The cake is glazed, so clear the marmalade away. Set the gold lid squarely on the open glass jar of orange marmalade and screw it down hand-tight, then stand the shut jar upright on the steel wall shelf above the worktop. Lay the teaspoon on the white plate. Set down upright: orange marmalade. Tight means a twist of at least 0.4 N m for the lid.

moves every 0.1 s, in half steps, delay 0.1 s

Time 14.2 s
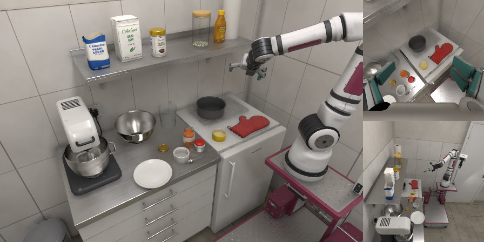C535 R568613500500568573598516485120e650545431

R424574500483496509500
R426570500483496511500
R424572500483496511500
R426572502483496511500
R426572500483496511500
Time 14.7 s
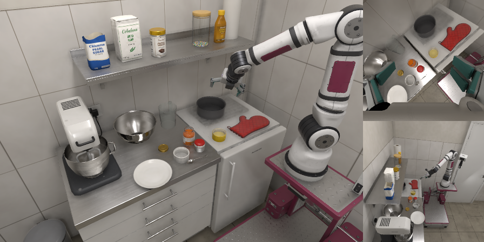C535 R548634501492579561596522484120e626543434

R426572502483496511500
R426572502483496509500
R426570502483496509500
R424572500483496509500
R426572500483498509500
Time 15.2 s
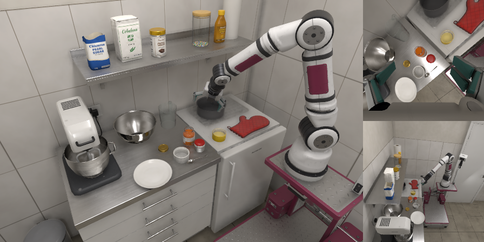C535 R527655501484587547594527481120e600548437

R426572500483498509500
R426572502483496511500
R426570502481496511500
R426572500481498509500
R424572500483498509500
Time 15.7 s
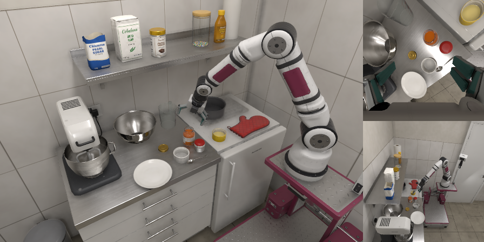C535 R507676502477592531592531477120e580559448

R426568500483496509500
R434562502483496509500
R446550501486498507500
R458536500490498505500
R476518499494498504500
